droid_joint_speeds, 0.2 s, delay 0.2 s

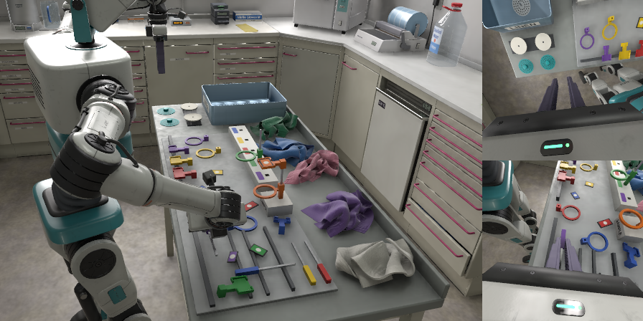R joints 71 118 -106 121 -45 53 -102, 228 -354 51, 20 67 -72, 96 -29 0, 11. L joints 124 66 -104 109 -71 102 25, 399 329 255, 0 0 -100, -31 -95 0, 24. Torso joints 403. Base. Camera -183 -1126 738, 48 73 -49, 85 -53 3

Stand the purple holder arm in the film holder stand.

[-0.11, -0.68, 1.06, 0.56, -1.03, 0.60, 1.36, 1.00, 0.01, 0.01, 0.00, 0.01, 0.00, 0.00, 0.00, 0.81, -0.001, 0.000, 0.000, 0.00]
